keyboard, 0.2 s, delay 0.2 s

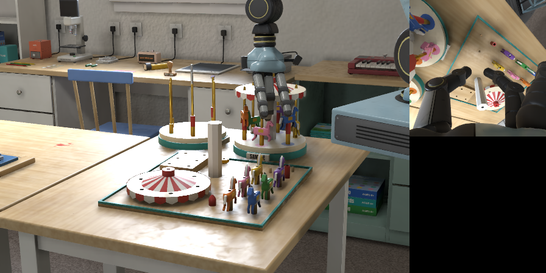R 161 399 1736, 2 99 -10, 12 -10 -99, 26, tips 0 -26 176, 30 124 157, 0 23 178, -30 125 157. Base. Camera 575, 0 26 97, 100 1 0

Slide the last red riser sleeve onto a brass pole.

> d18 f32 s21 q3
